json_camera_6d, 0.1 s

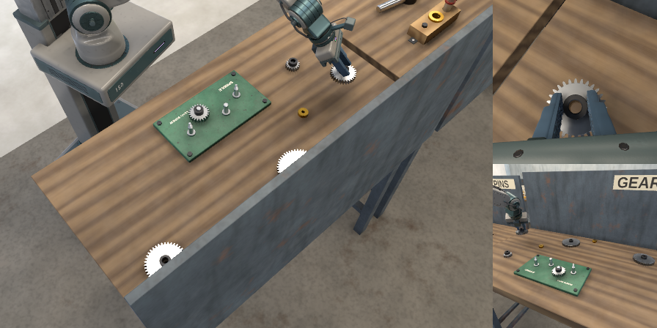R 282 -275 1372, 58 52 62, -22 84 -50, 27. Camera 1132, 0 -52 -85
{"arm": {"position": [0.282, -0.275, 1.372], "rotation": [0.782, -0.158, -0.603, -0.216, 0.838, -0.501], "gripper": 0.027}}

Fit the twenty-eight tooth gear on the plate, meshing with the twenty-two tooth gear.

{"arm": {"position": [0.231, -0.260, 1.359], "rotation": [0.770, -0.118, -0.627, -0.275, 0.825, -0.493], "gripper": 0.000}}
